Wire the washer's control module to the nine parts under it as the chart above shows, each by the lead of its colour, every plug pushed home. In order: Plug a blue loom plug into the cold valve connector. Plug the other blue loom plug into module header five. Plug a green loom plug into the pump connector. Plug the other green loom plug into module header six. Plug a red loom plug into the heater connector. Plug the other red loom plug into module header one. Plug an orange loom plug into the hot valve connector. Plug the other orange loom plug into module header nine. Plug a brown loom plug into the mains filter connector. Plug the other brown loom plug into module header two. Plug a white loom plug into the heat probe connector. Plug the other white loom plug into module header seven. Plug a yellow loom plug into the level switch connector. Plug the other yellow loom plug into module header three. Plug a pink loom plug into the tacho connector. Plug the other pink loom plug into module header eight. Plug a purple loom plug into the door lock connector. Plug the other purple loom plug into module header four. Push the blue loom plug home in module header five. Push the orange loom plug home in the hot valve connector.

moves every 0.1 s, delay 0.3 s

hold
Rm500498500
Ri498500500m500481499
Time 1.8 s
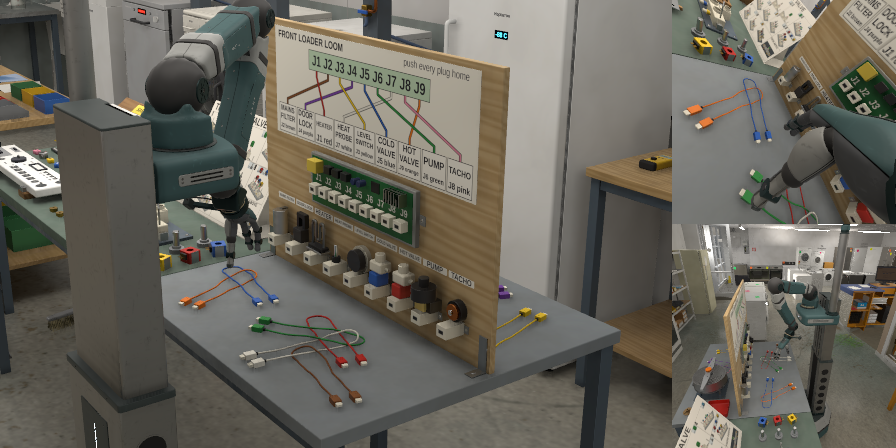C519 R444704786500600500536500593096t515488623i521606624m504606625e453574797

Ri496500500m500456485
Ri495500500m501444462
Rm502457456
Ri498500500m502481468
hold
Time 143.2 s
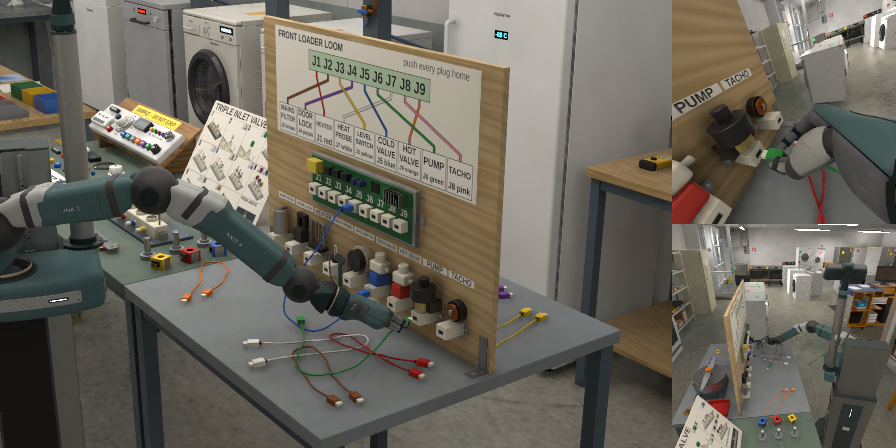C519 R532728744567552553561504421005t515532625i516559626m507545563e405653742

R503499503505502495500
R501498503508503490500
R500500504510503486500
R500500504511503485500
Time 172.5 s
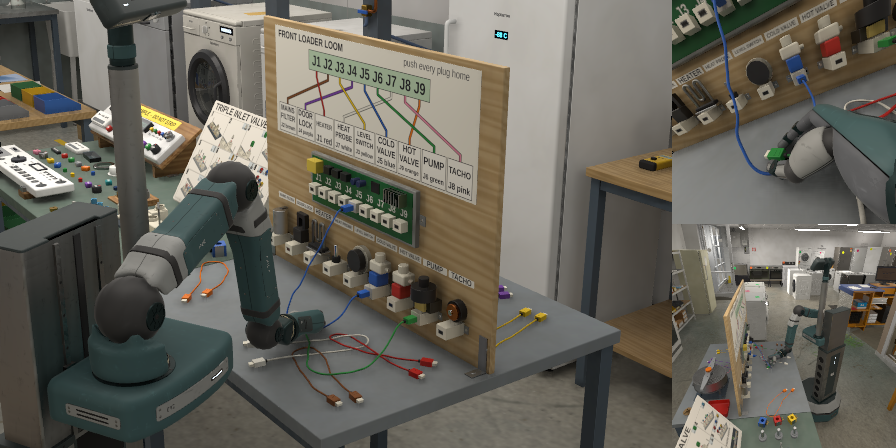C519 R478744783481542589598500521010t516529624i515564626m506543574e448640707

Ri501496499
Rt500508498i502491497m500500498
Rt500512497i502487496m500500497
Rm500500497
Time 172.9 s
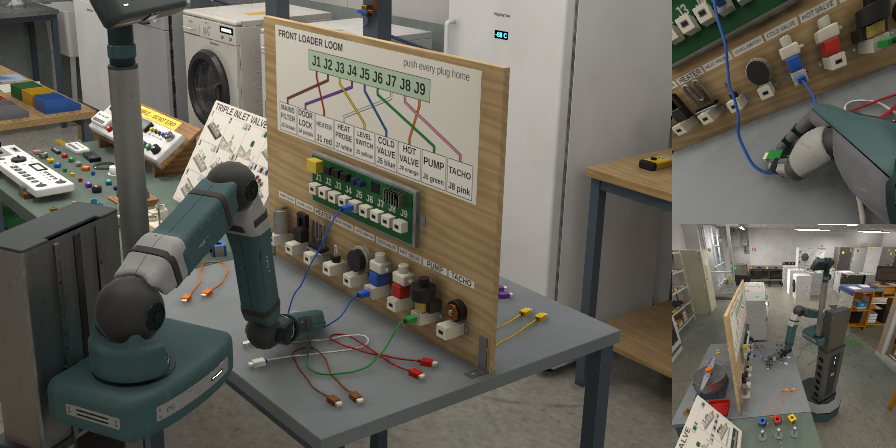C519 R478744783481542589598500521007t516530625i515560626m506543574e448640707

Rm500500497
Rt500512497i502488496m500500497
Rm500500497
R500500500
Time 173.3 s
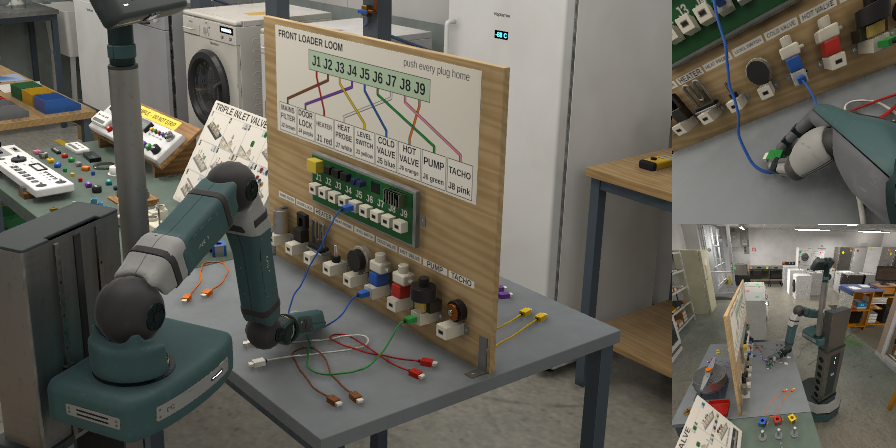C519 R478744783481542589598500521005t516531625i516558626m506544571e448640707

Rt500513496m500500497
R499499497t501518495i503483494m500500497
R497496491t501520493i503481492m500500497
R495490481500501500500i503480492m500500497
R493484469t501520493
R494475461501503501500m500501498
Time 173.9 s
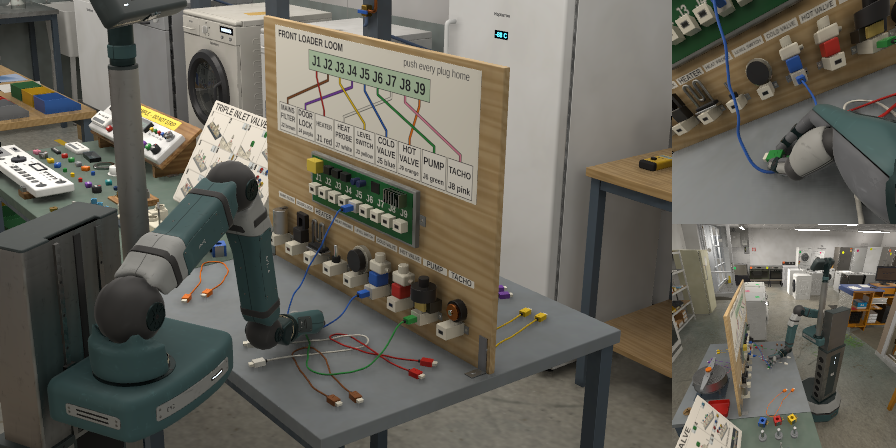C519 R477744782481543589598500521005t516531625i516558626m506544566e448640707

R500465458503505501500
R510456463504506501500
R519451472505508502500
R526448478505508502500
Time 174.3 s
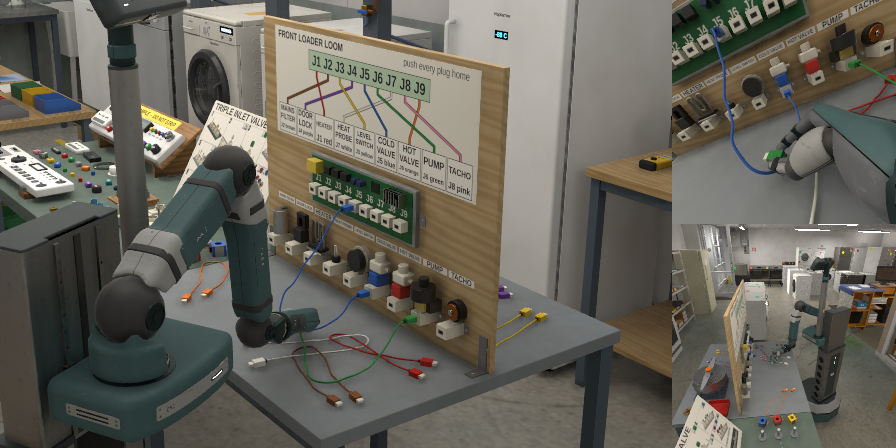C519 R475737770483542589598500518005t515531625i516558626m506544564e448631702

R528448480506508502500
R528448479506509501500
R527449477506509501500
R525449474506509501500
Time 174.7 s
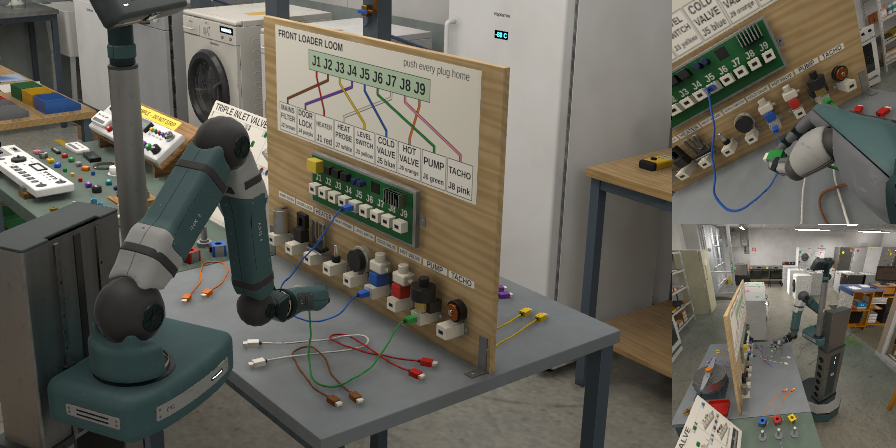C519 R484714756494535593600502506005t515531624i516558626m506545563e447614689

R523449472506509501500
R521450471506508501500
R520451470506508501500
R518457473505508501500
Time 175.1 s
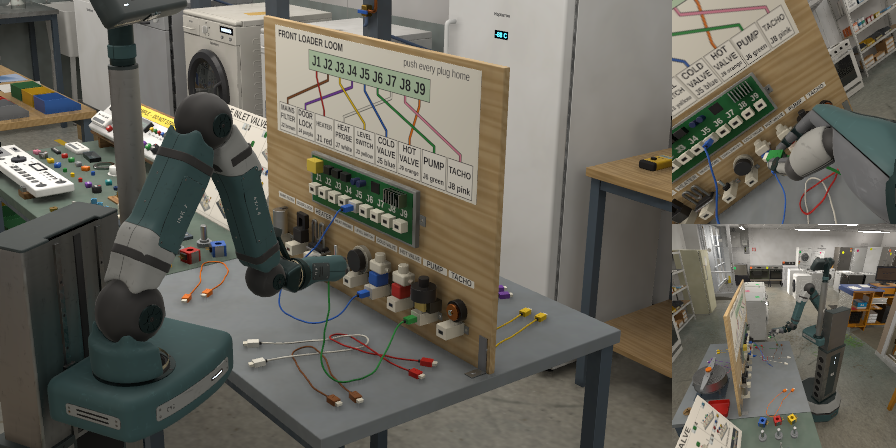C519 R494694747504527596600503495005t515531624i516558626m506545563e441600672

R515465479504506500500
R510478487502504500500
R505491494
hold
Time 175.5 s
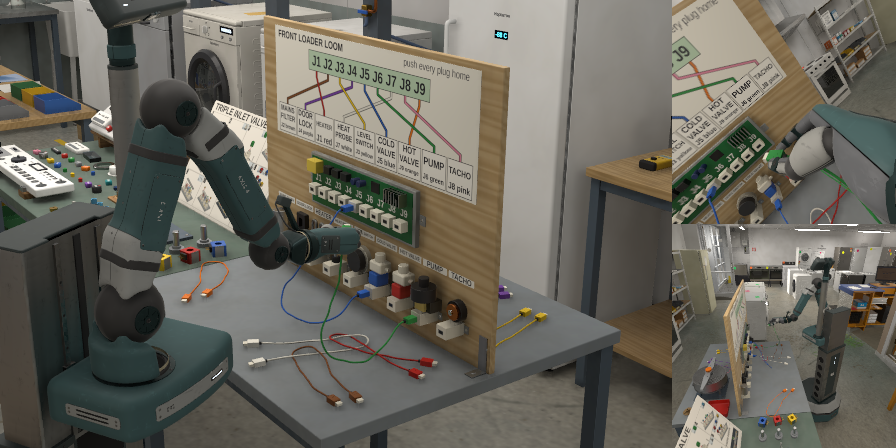C519 R503671734516519597598506482005t515531624i516558626m506545563e431591655

hold
hold
hold
hold
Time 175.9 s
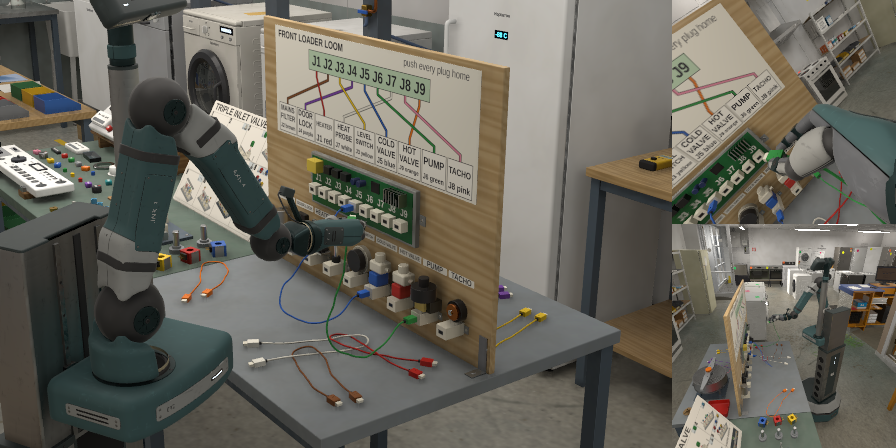C519 R505667731519518597598506480005t515531624i516558626m506545563e427589650

hold
hold
hold
hold
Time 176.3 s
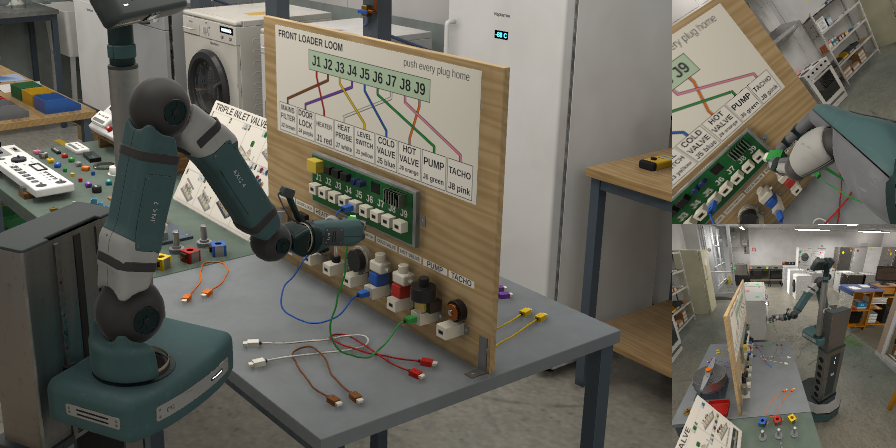C519 R505667731519518597598506480005t515531624i516558626m506545563e427589650

hold
hold
hold
hold
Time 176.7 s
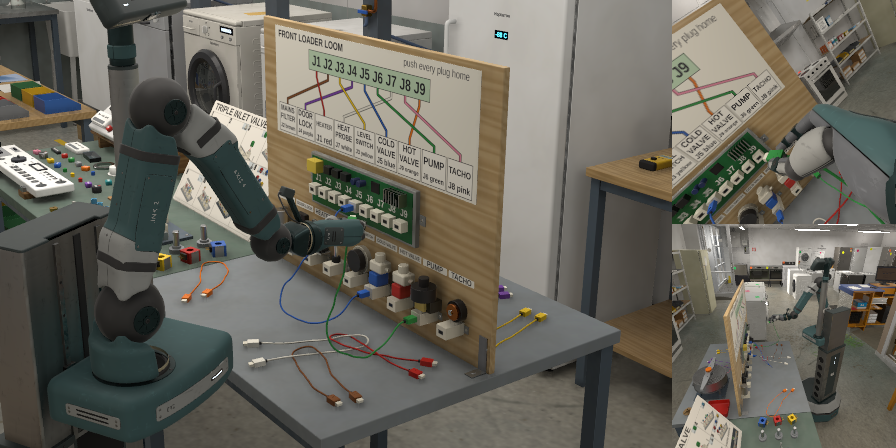C519 R505667731519518597598506480005t515531624i516558626m506545563e427589650

hold
hold
hold
B499500499
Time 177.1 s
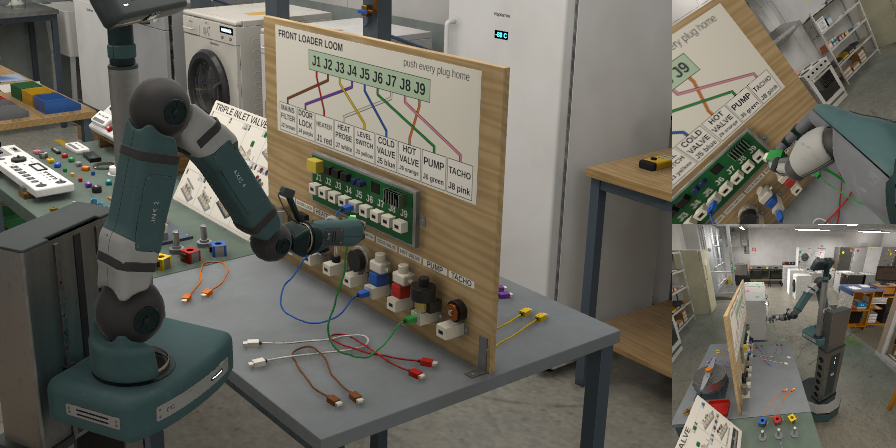C519 R505667731519518597598506480005t515531624i516558626m506545563e427589650

B496500496
B489500491
B481500486
B473500484
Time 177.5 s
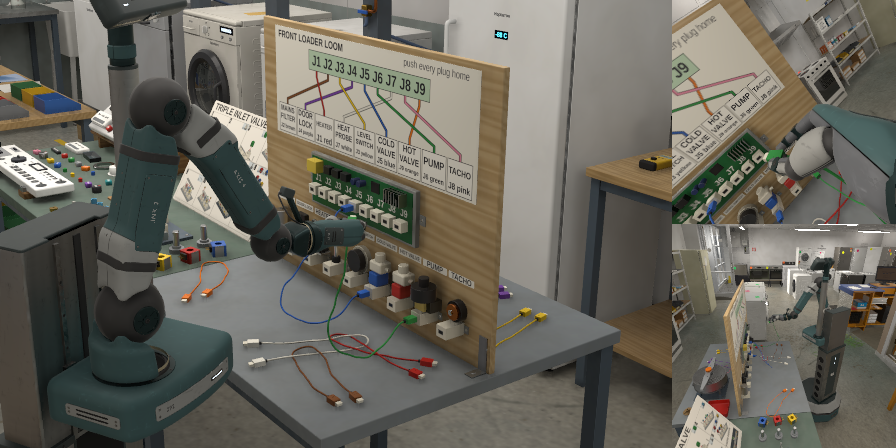C519 R506667731519518597598506480005t515531624i516558626m506545563e427589650

B465500480
B459500474
R500500499 B453500467
B447501461
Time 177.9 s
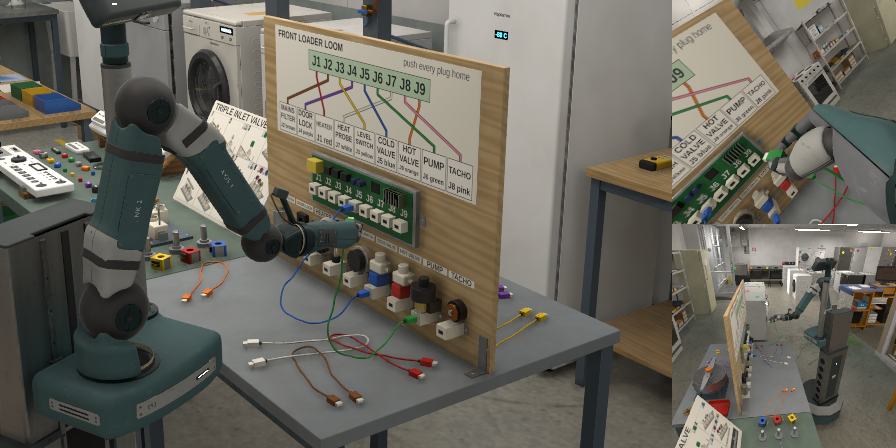C519 R504667728524518595596506474005t515531624i516558626m506545563e421589653

B442501456
B439501452
B436502448
B432502443
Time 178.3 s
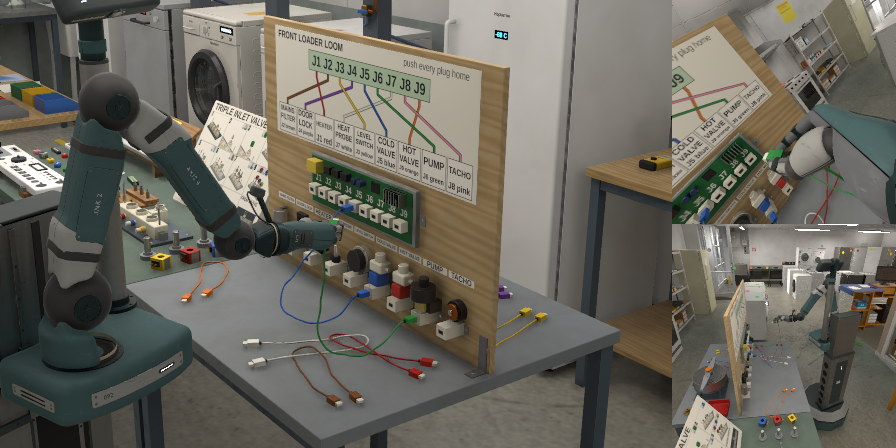C519 R494667727537518591592506462005t515531624i516558626m506545563e404589661

B429503441
B429503439
R501500499 B430503439
B430503440
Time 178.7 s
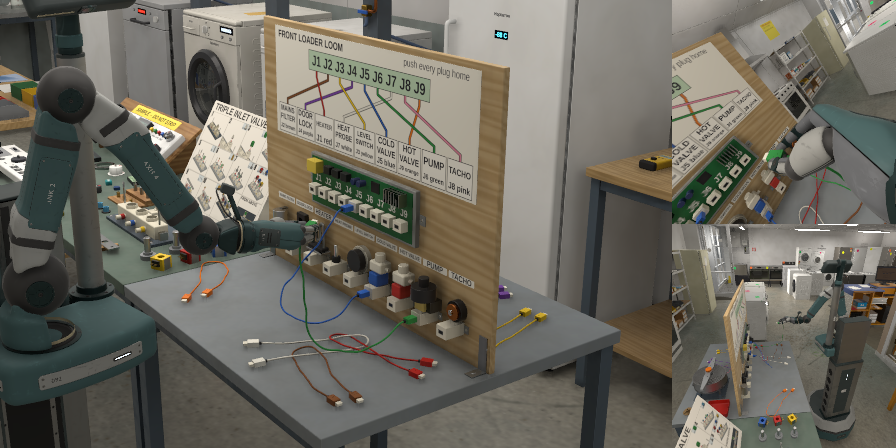C519 R482667726551518584585506448005t515531624i516558626m506545563e383589675

B432503441
B434503443
B437503446
B440503450
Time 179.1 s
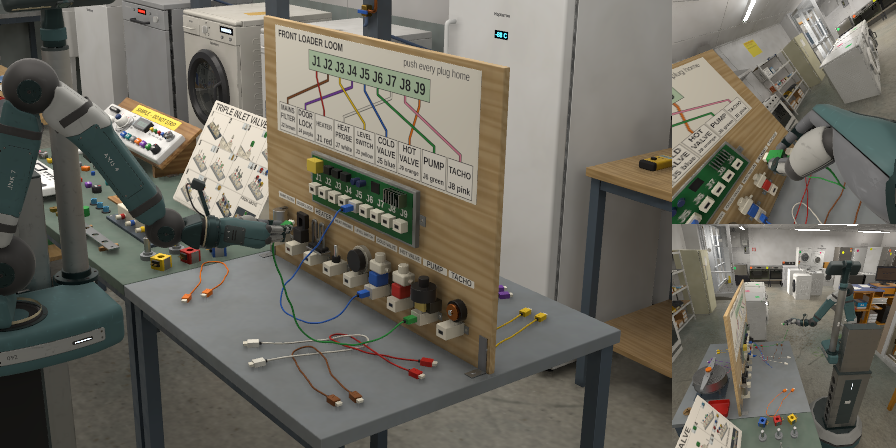C519 R470667726565518574574506433005t515531624i516558626m506545563e363589694

R500500500 B445502454
B451502459
B458502464
B464501470
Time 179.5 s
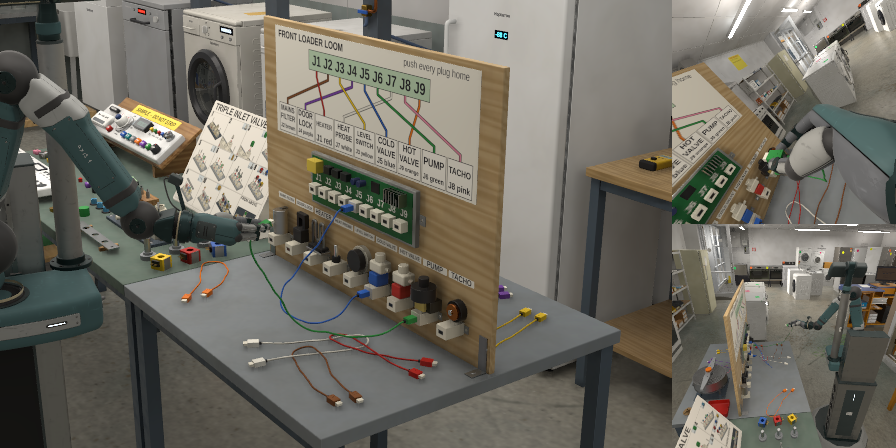C519 R459667728576518562562506422005t515531624i516558626m506545563e348589714

B471501477
R500500501 B479501482
B486501488
B493501494
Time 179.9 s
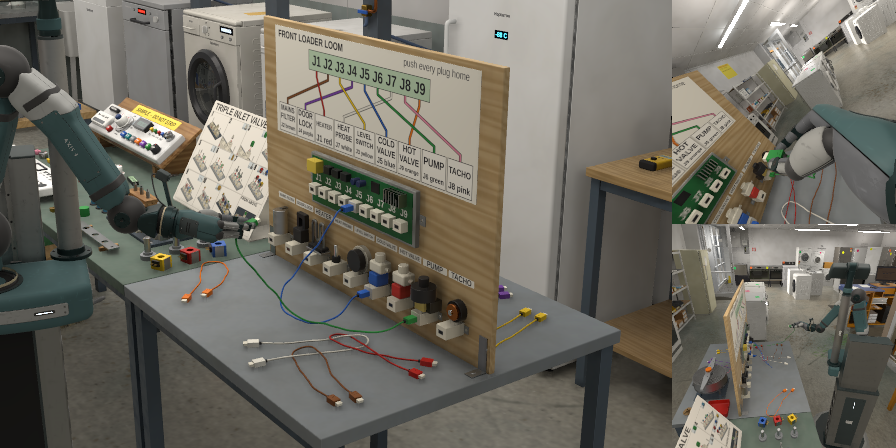C519 R453667730582518555554506416005t515531624i516558626m506545563e340589729

R500500500 B492501496
B481501494
B466501492
B453501493
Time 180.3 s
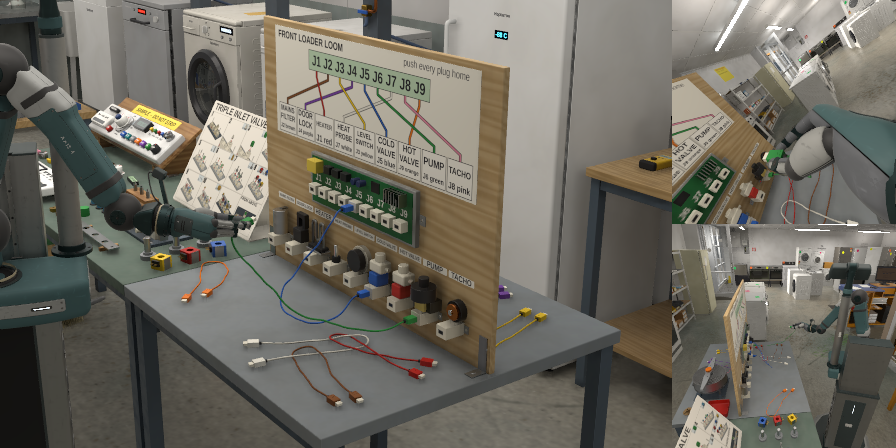C519 R450667732584518552551506414005t515531624i516558626m506545563e338589735

B445501492
B444501491
B447501491
B454500493
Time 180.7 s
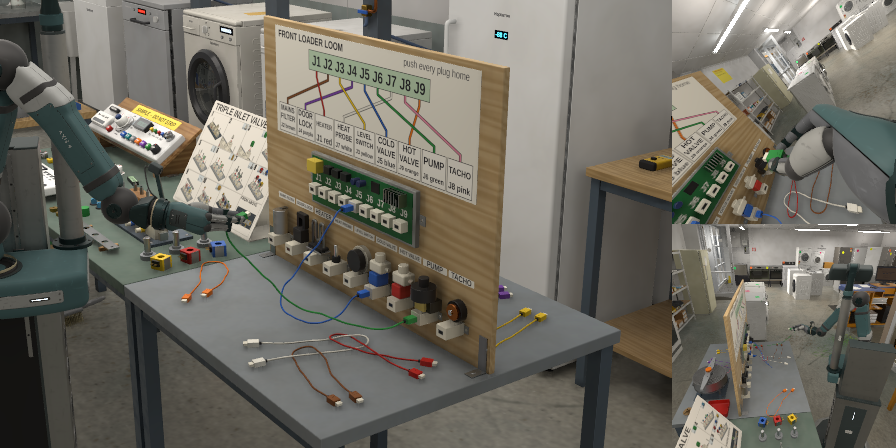C519 R446667744585518549549506413005t515531624i516558626m506545563e334589747

B466500496
B482500498
hold
hold
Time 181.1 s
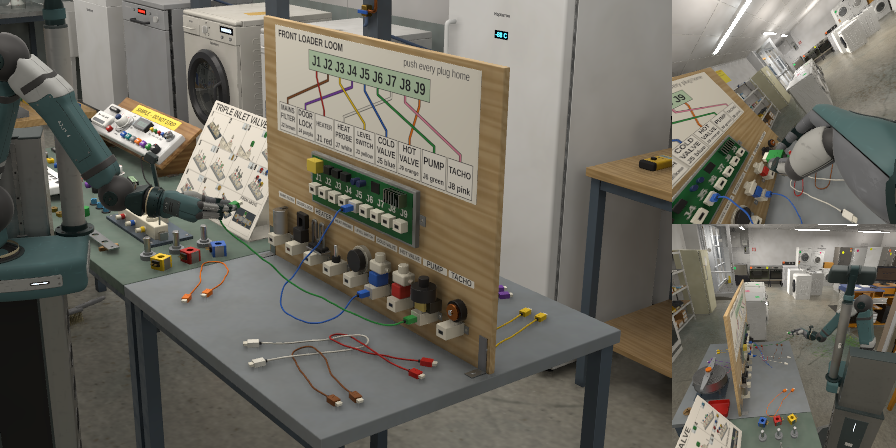C519 R440667761587518546546506411005t515531624i516558626m506545563e329589769

hold
hold
hold
hold
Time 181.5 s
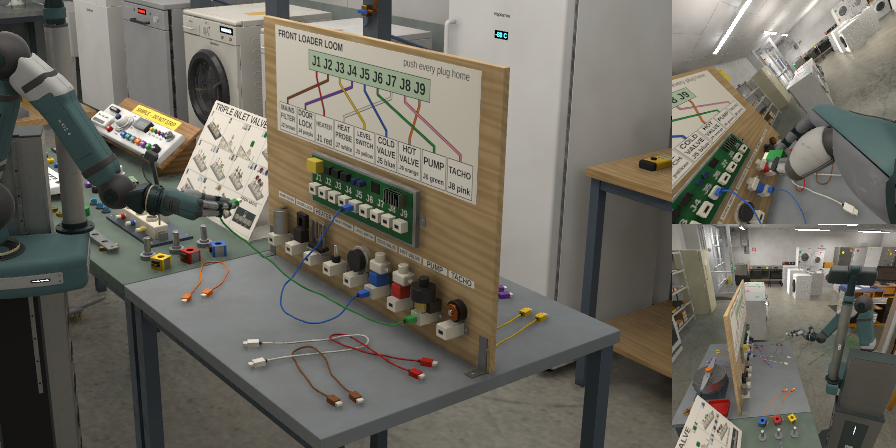C519 R440667763587518547546506412005t515531624i516558626m506545563e328589773

hold
hold
R512503503500499501500
R526507507499498502500
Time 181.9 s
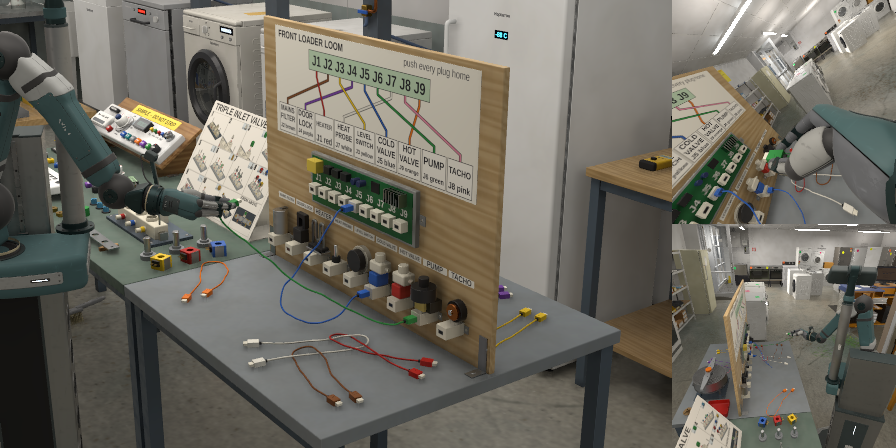C519 R440667763587518546546506411005t515531624i516558626m506545563e328589773

R540511511498496502500
R548513514498496503500
R552514517498495504500
R553514519498495504500t503520493m500500499
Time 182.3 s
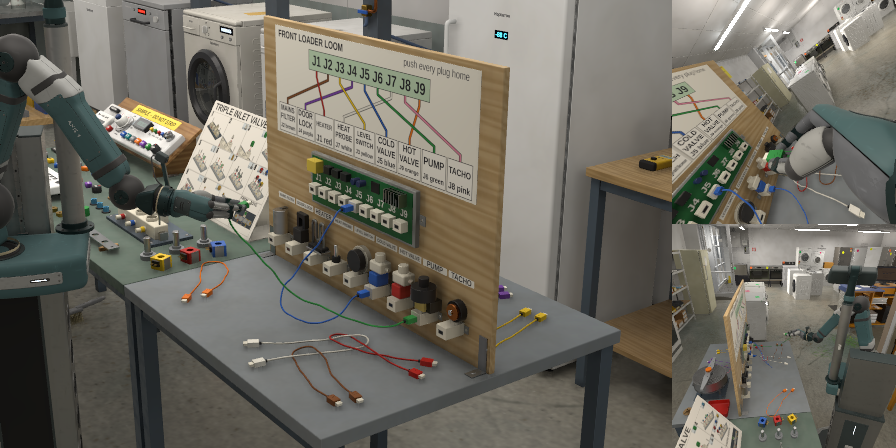C519 R448669765585520548548506412005t515531624i516558626m506545563e333590773

R552514520498495503500
R552515522498495503500
R552514523498495503500
R551513524498495503500
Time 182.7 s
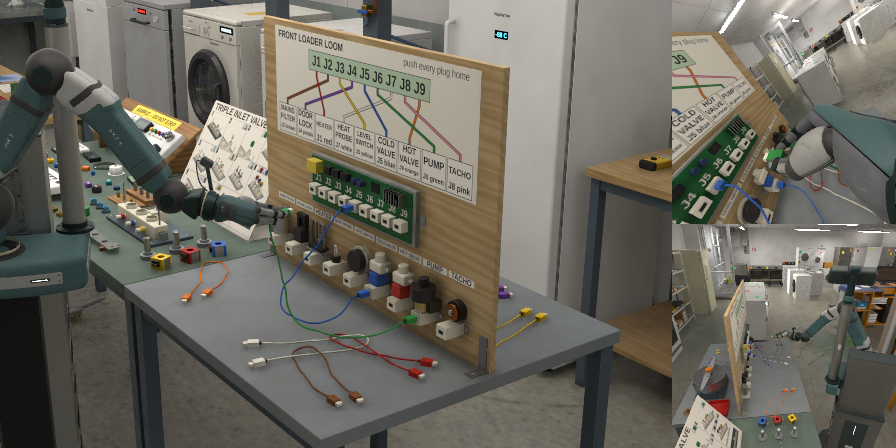C519 R470676773580526554554506416005t515531624i516558626m506545563e350598773

R546509524499496502500
R539506523499496501500
R528502518
R518500511500498500500
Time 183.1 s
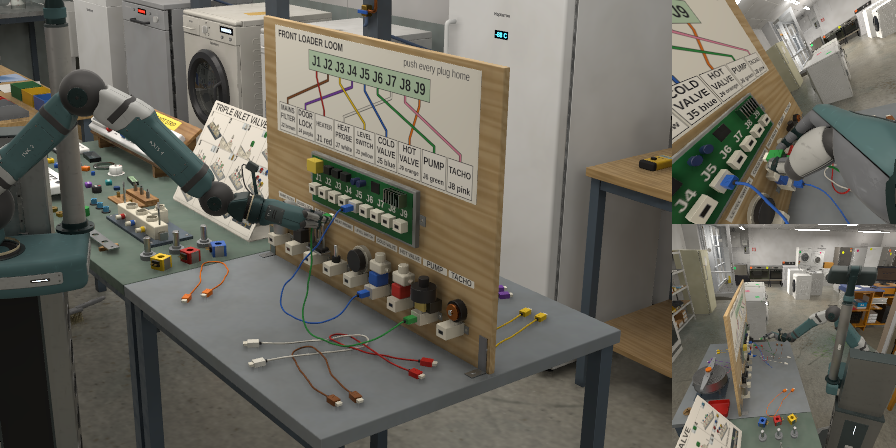C519 R490681782576530558559506420005t516531624i516558626m506545563e365609775

R508498505
hold
hold
hold
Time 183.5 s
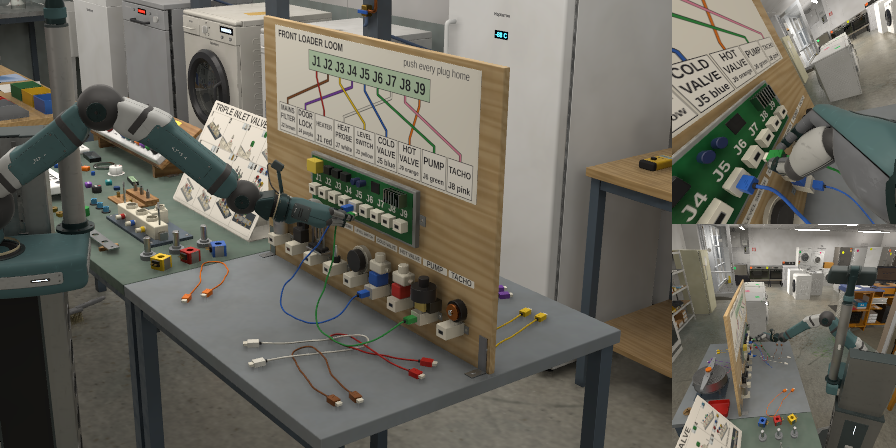C519 R504683790573532561563507422005t516531624i516558626m506545563e373618778

R500500499
R500500500
R502500501500500499500
R505500503
R507500504500499499500
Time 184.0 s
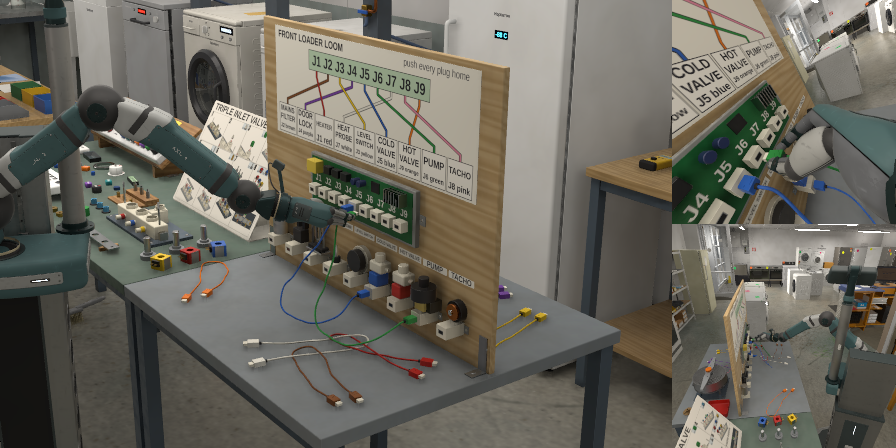C519 R504683790573532561563507422005t516531624i516558626m506545563e374618778

R506500505
R505500504
R504499503
R503498503503500497500
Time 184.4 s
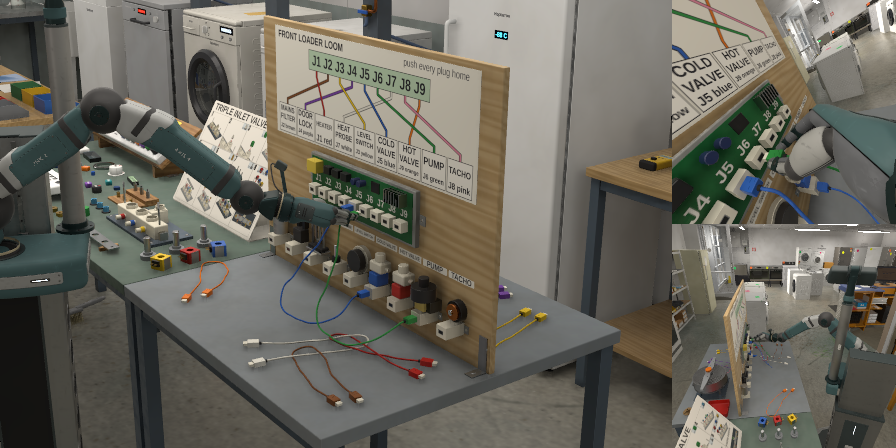C519 R506683791573531561563506423005t516531624i516558626m506545563e375620778

R502498505505501494500
R503499505506501492500
R502500505506501492500
R502500506504500495500
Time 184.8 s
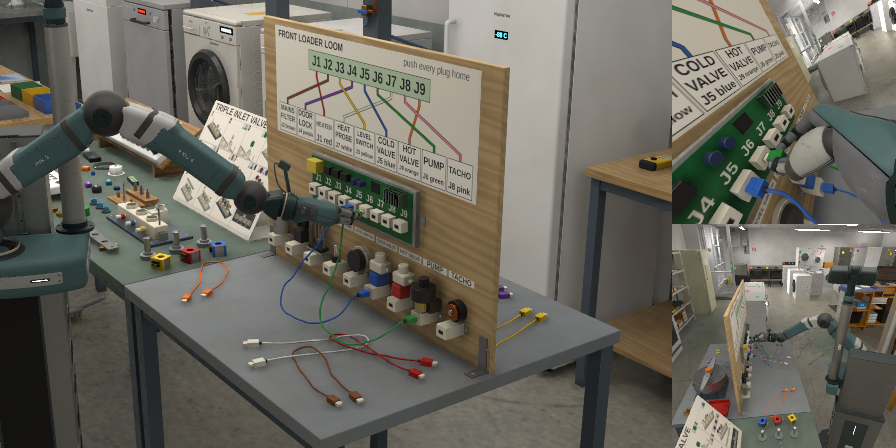C519 R507683792573530562563506423005t515531624i516558626m506545563e376621779

R502500505502500498500
hold
hold
hold
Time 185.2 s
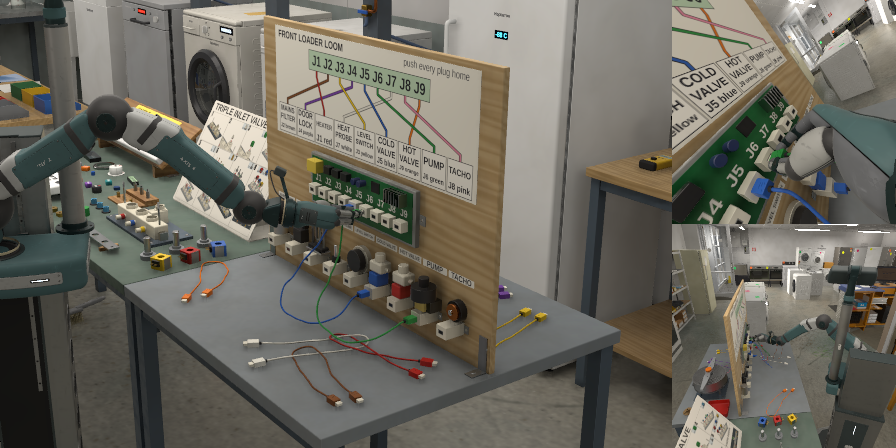C519 R508682793576517563563506423005t515532624i516559626m506545562e378624780

hold
hold
R502500503
hold
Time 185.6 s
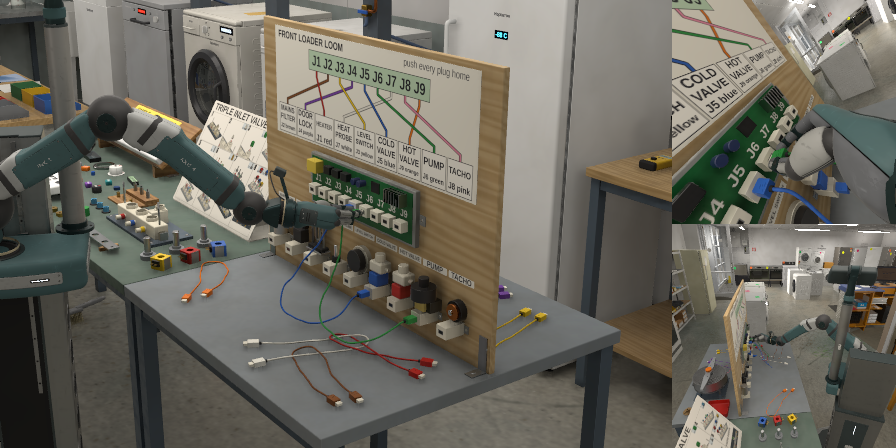C519 R508682793576516563563506423005t515532624i516559626m506545562e378624780

R501500503t503524491i505474489m500500501
R501501504t505536483i508464480
R501502505t505539481i508461477
R501503506500499500500t506539480i509460476
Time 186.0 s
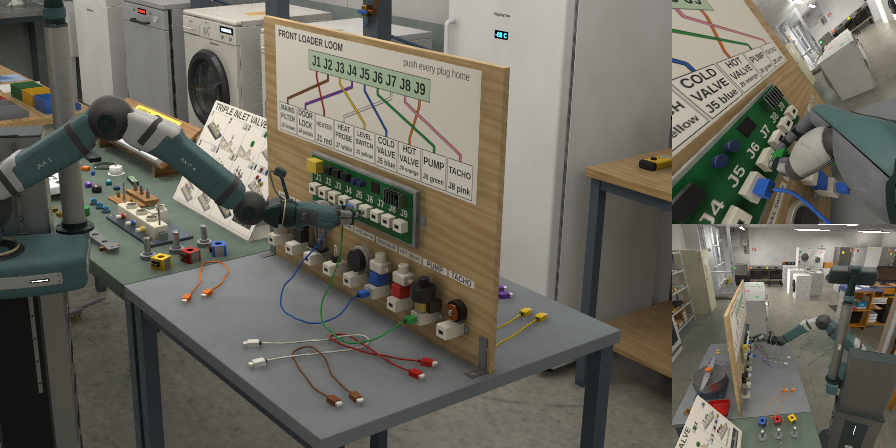C519 R508682793576516563563506423005t515532624i516559626m506545562e378624780

R502502507
R503502508t506539480
R505502509
R506502511500499500500
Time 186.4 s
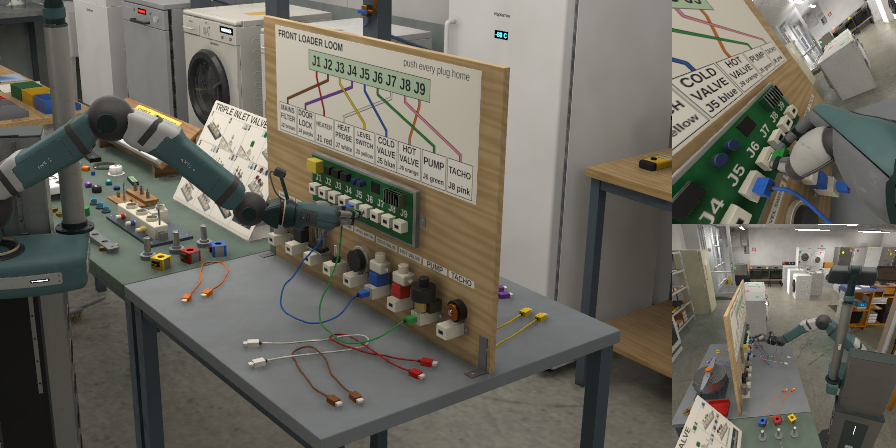C519 R508682793576516563563506423004t514533624i516559626m506545563e378624780

R506502512
R505502510
R505502510500499500500
hold
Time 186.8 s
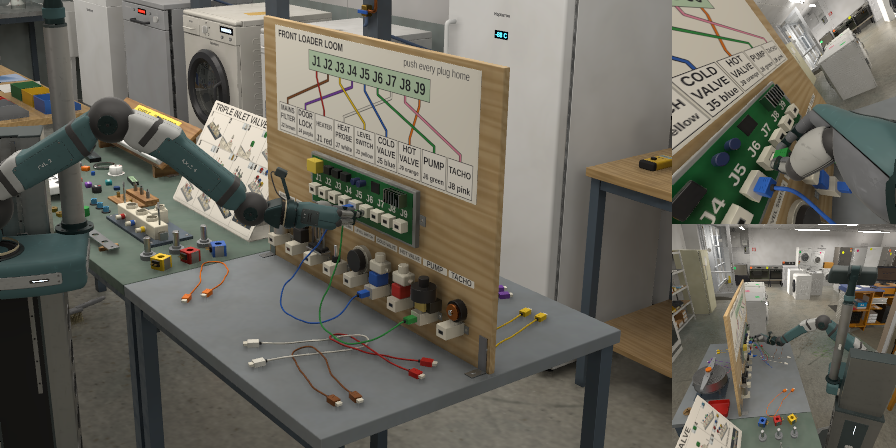C519 R508682794576515564564506423003t513534624i516559626m506545563e379625780

hold
hold
hold
R503502506t512536483i508461478m500500499
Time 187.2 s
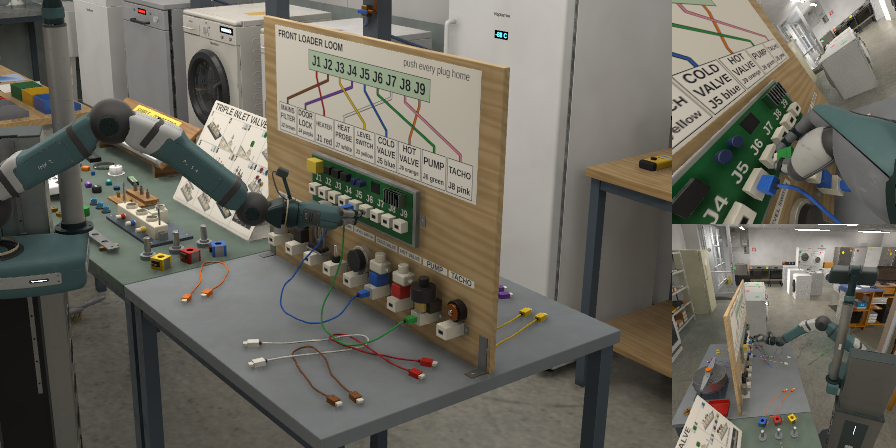C519 R509682795575515564564506423002t507535623i516559626m506545563e379626780

R501502504t511530488i506467484
R499501501500500500500t510526490i505470486
R498501498t510523492i505473488
R497500496500501500500t510522493i504475490
R495500494t509521493i503477490
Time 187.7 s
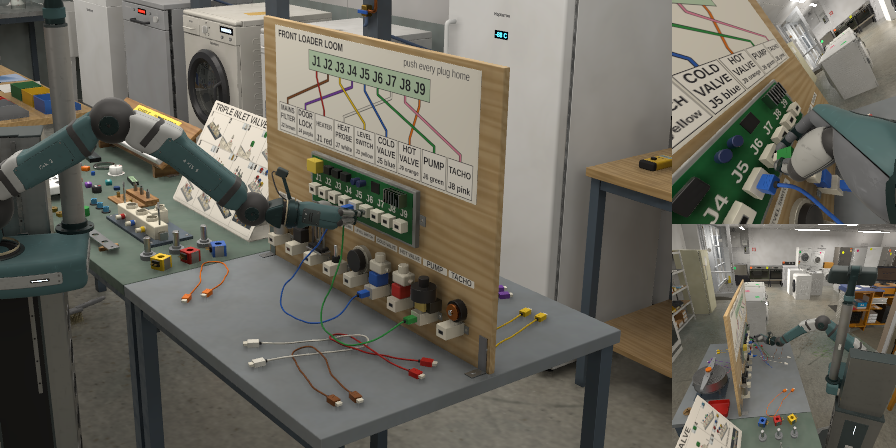C519 R509682795575515564564506423002t507535623i516559626m506545563e379625780

R494499493t508521493i504478491
R494499493500501500500t508521494i503479492
R494500495t507520494
R494499496i500480492
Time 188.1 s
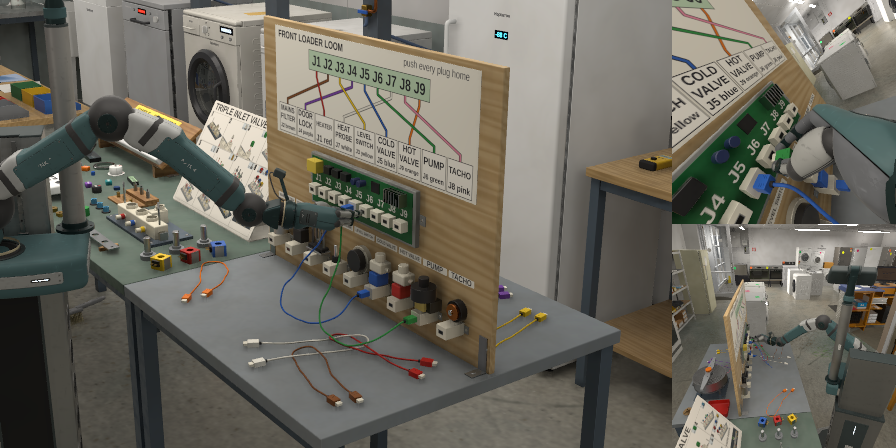C519 R507683794576515563563506423004t509532624i519557626m506545562e378624780

R494499497t507520494
R494500497
R496500498500500500500t507520494i504481492
hold
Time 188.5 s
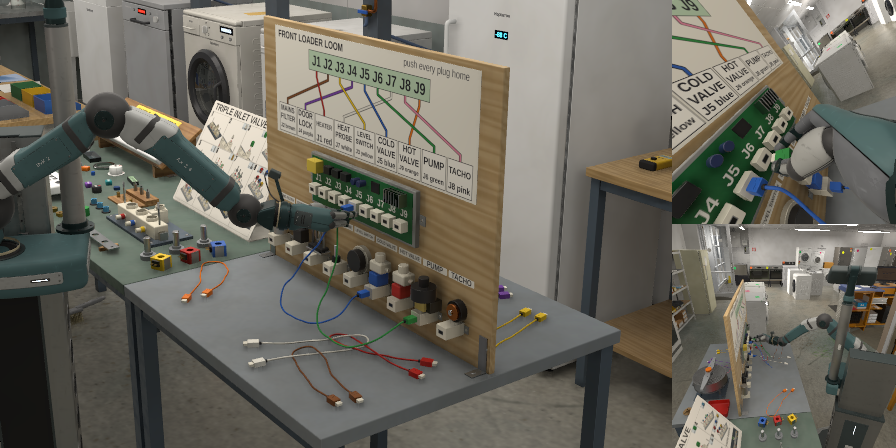C519 R505683791577515563562506422004t509532624i518557626m506545562e377622779

hold
Ri500481493
R500500500
hold
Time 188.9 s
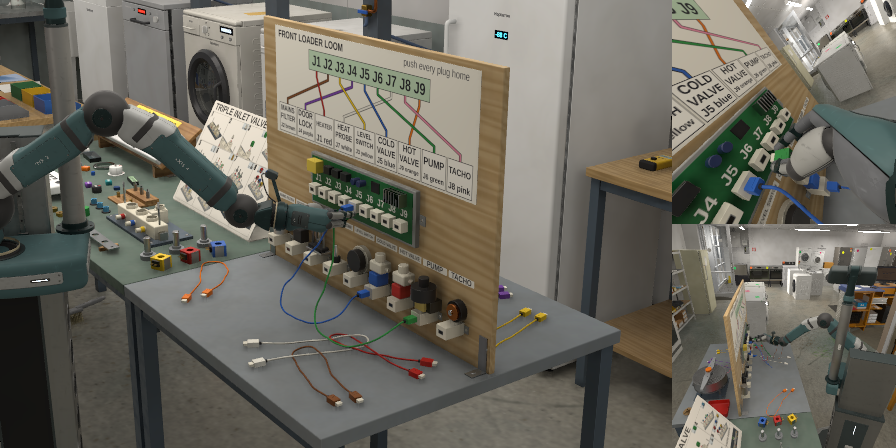C519 R504682791577515562562506422004t510531625i520557626m506545562e376621779

hold
hold
R490498492500501500500
R478496483500502500500
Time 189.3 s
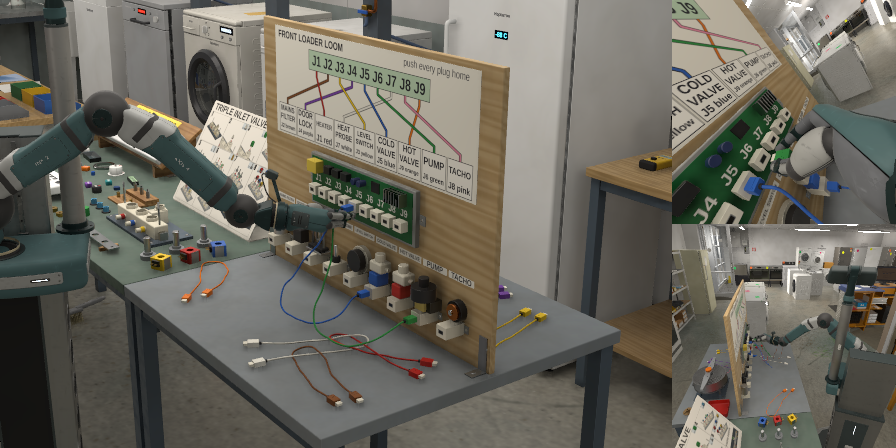C519 R504683791577515562562506422005t511531625i516558627m506545562e376621779

R465496475500504500500
R457499471499504501500
R451507476498504501500
R448514482497503502500
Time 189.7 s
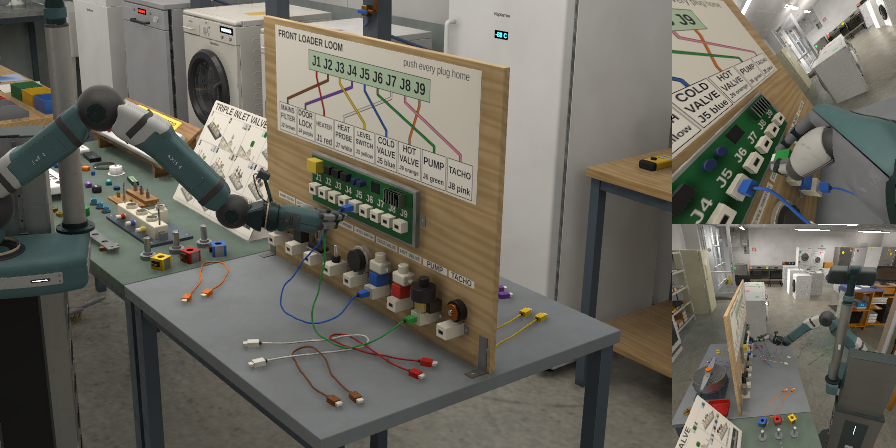C519 R497682786578515560560506420005t511531625i516558627m506545562e373618777

R450523488496502503500
R455532492496501503500
R468544497495500504500
R480552501495499505500
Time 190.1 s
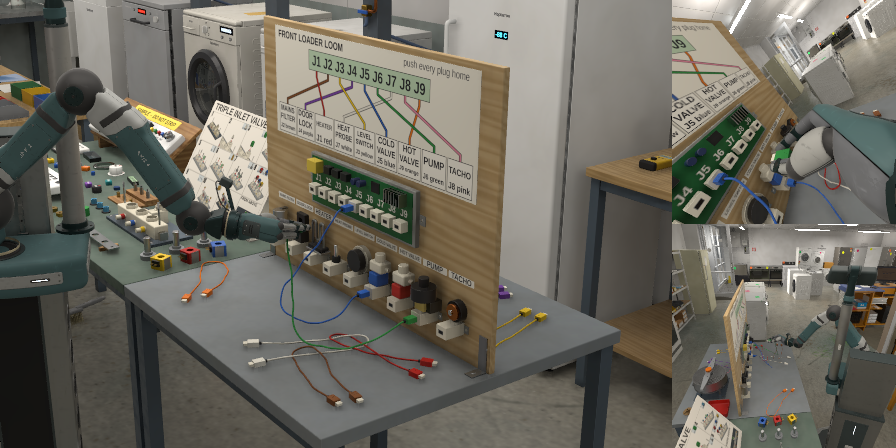C519 R476686776581519556556504417005t511531625i516558627m506545562e364608774

R487556504495498505500
R489557504495498505500
R490556504496498505500
R491552503496498504500
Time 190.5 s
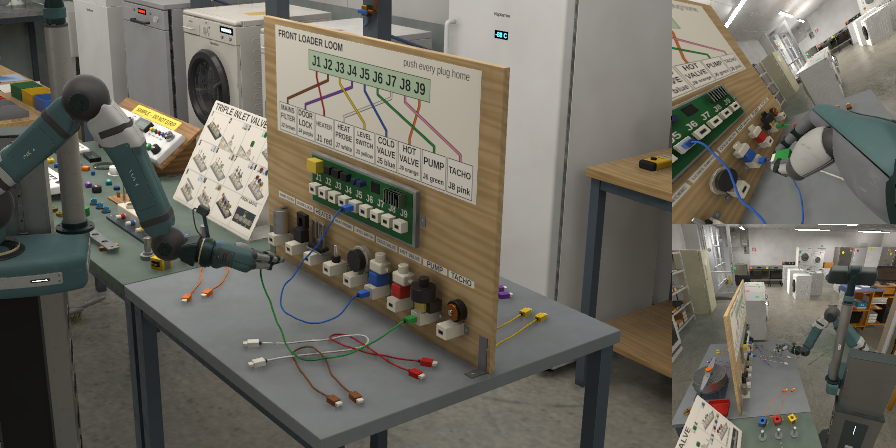C519 R463706775579528554556502417005t511531625i516558627m506545562e368611773

R492542502496498503500
R494530502497499503500
R497516501
R499505500
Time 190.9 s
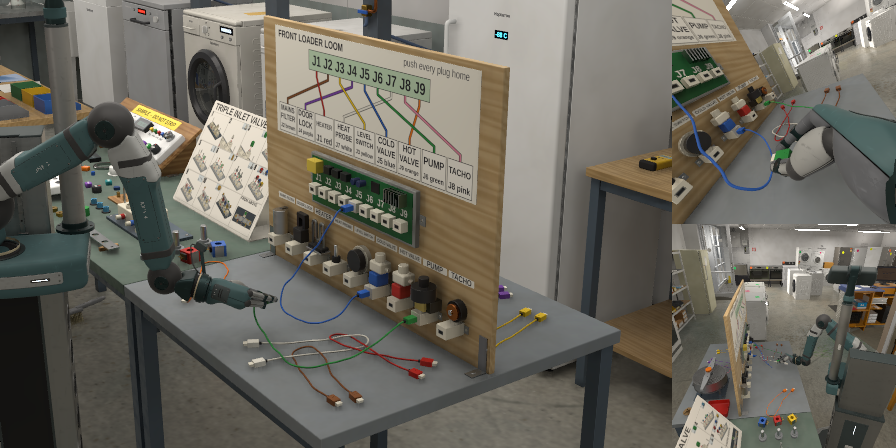C519 R459729777576537554558500419005t511531625i516558627m506545562e379626772

hold
hold
hold
R503510502500499500500t505519495i503482493
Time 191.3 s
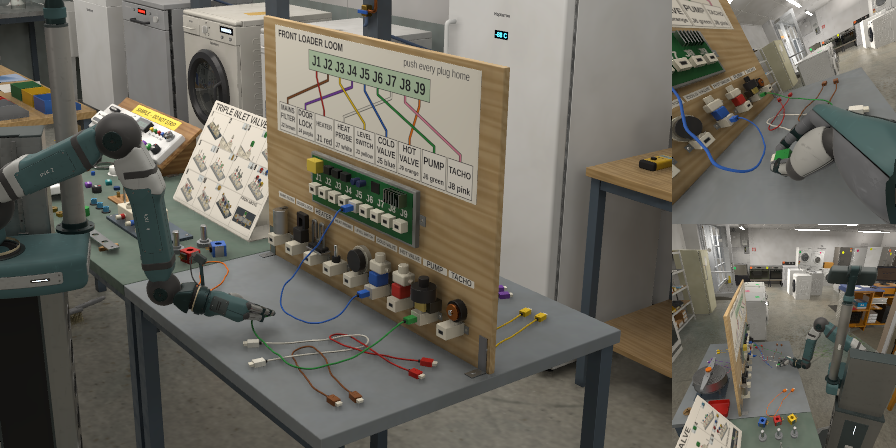C519 R458735777574539554559500419005t511531625i516558627m506545562e383632772

R507520505t505516496i503485495
R510521507500499500500t505514497i502487496
R510516508500498500500t505513497i502488496
R506508505t504511497i501489496m500500501
R502502502i502489497
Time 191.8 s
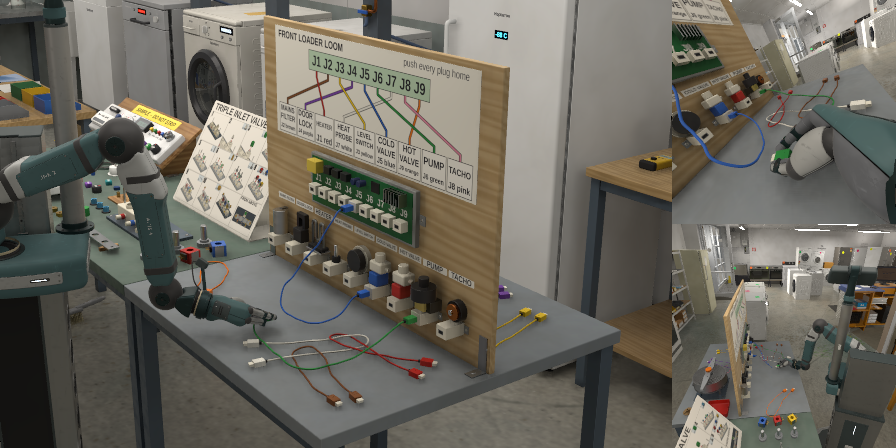C519 R459738778574539555559500419005t511531625i516558627m506545562e385636773

R500501500t502510498m500500502
Ri501490497m500499502
Ri501490497m500500502
Rt501506499i500495498m500500502
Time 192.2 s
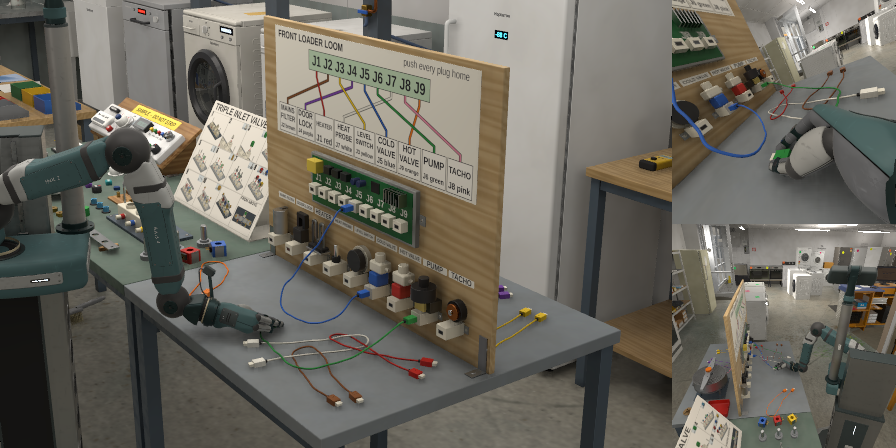C519 R462744781573539556561500421006t513531625i516559627m506545563e387640774

Rt501498499i500504499m500497504
Rt501493499i499510499m500499505
Rt501493499i499510499
Rt501494499i500509499m500500504
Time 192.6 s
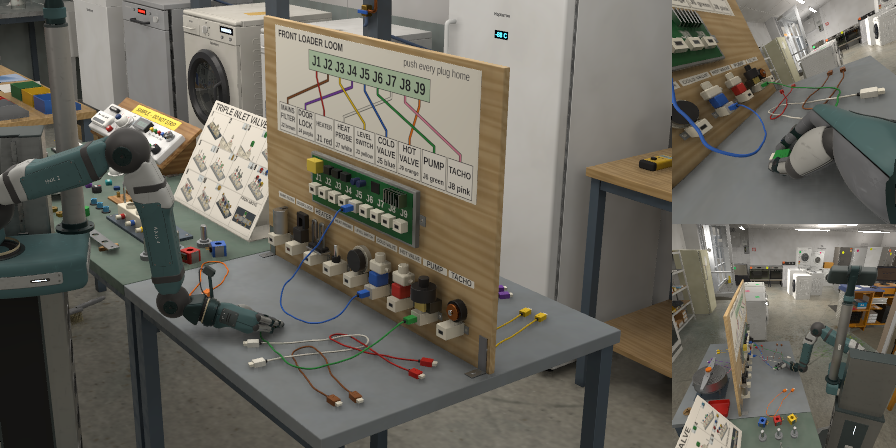C519 R462744781573539556561500421006t514531625i516559627m507545565e387640774

Rt500497500i500504500m500500504
Rt500499500i500501500m499500505
Rm499501505
Rm499501505
